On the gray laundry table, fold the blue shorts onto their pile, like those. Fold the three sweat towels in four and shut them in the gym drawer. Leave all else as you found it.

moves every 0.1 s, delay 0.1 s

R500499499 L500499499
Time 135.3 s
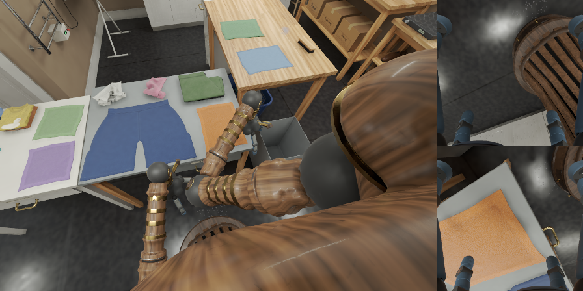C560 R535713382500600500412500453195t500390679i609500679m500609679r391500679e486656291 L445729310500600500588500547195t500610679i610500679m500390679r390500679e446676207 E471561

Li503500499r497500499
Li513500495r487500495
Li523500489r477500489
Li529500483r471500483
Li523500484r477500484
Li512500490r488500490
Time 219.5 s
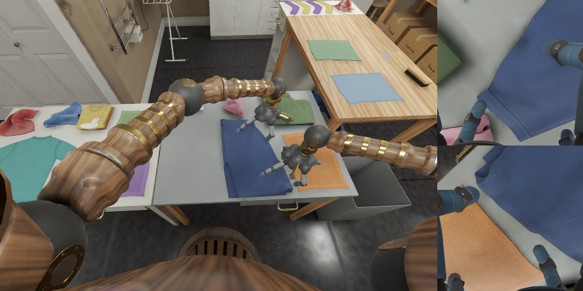C558 R585700339501600500479500598120t500430679i646500658m500570679r356500660e661593278 L561701401500600501522501402124t500572679i646500657m500428679r354500657e474597351 E505558

hold
hold
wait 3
L498499498
hold
hold
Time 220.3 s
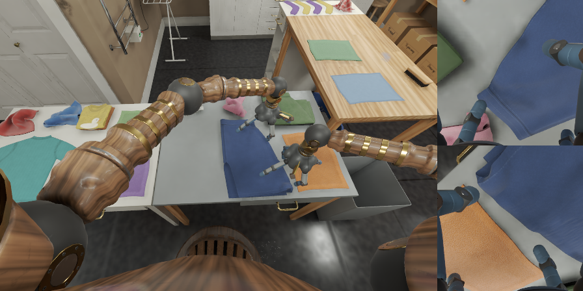C558 R585700339500600500479500598120t500430679i646500658m500570679r356500660e661592278 L561700401500600500522500402124t500572679i646500657m500428679r354500657e473597351 E505558

hold
R492499499 L493499499500501500500
R484499499500501500500e494504512 L486499499
R479499499 L482499500500502500500
R476499499500501500500 L481499500500502500500
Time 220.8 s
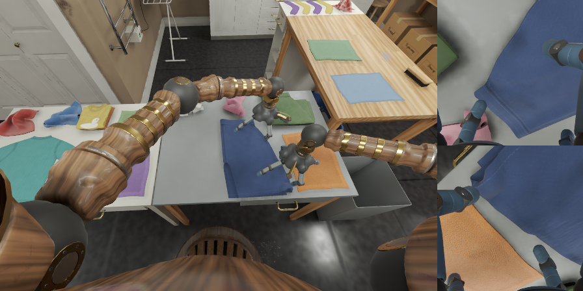C558 R581700339500600500480500598120t500430679i646500658m500570679r356500660e659593281 L557700401500600501520501402124t500572679i646500657m500428679r354500657e470597353 E505558

R474500499 L479499499500502500500
R472500499500501500500 L477500498500502500500
R471500499 L476500499500503500500e481499504
R469501498501501500500 L475501500499503500500e481498503
R468501498501502500500 L474501500499502500500
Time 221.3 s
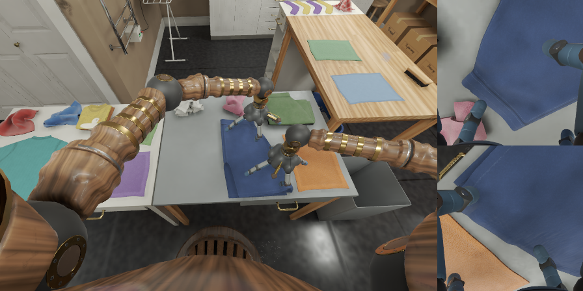C558 R565700339500600500482500598120t500430679i646500658m500570679r356500660e652601291 L544701401500600501515501401124t500572679i646500657m500428679r354500657e455597356 E505558

R467501498e482513521 L473501500500502500500
R467502499500501500500e480512522 L472501500500503500500
R467503499500501500500e479513521 L473503500500503500500
R468504499500501501500 L474505499500503500500
R470506499500501501500 L476508499499503501500
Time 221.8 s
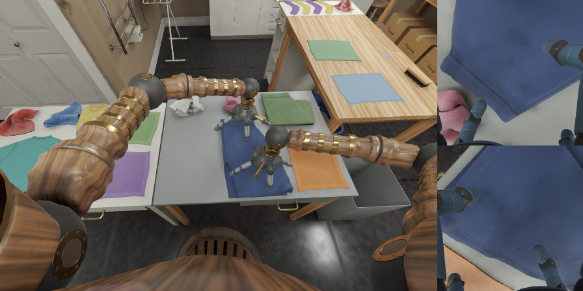C558 R548702338500600500485500599120t500430679i646500658m500570679r356500660e642608302 L530703402501600501510501400124t500572679i646500657m500428679r354500657e442597357 E505558

R473509499500501500500 L479510500499502501500
R476512499501501500500 L482512499500502500500
R480515499501501500500 L485514499500502500500e494506498
R485516499500501500500 L489515499500502500500e499506498
R491516499 L494513500500502500500
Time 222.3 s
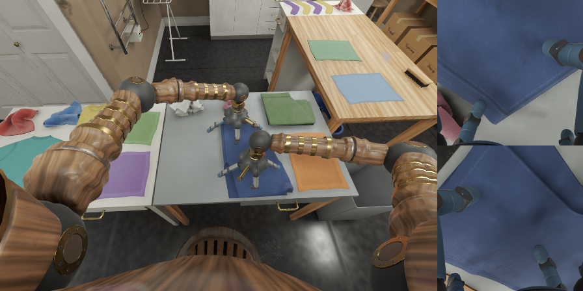C558 R537708338500600500486500599120t500430679i646500658m500570679r356500660e634615307 L522709402500600500506500400124t500572679i646500657m500428679r354500657e436600356 E505558

R495515499500501501500e494506501 L496512499
R496509499 L497507498
R496502499501501500500 L497502498
R494499498 L496500499
R493499498 L495500499
